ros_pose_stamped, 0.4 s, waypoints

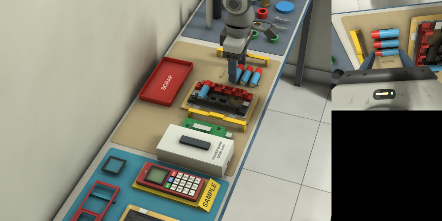R 596 -76 25, 0 1 -100, 9 100 1, 67. Camera 387 948 896, 28 -66 -70, -95 -32 -7
pose: {position: {x: 0.5959, y: -0.0758, z: 0.0245}, orientation: {x: -0.043, y: -0.999, z: -0.003, w: 0.003}}
gripper: {position: 0.0671}

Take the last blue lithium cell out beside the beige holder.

pose: {position: {x: 0.5966, y: -0.0748, z: 0.0280}, orientation: {x: -0.043, y: -0.999, z: -0.002, w: 0.003}}
gripper: {position: 0.0747}
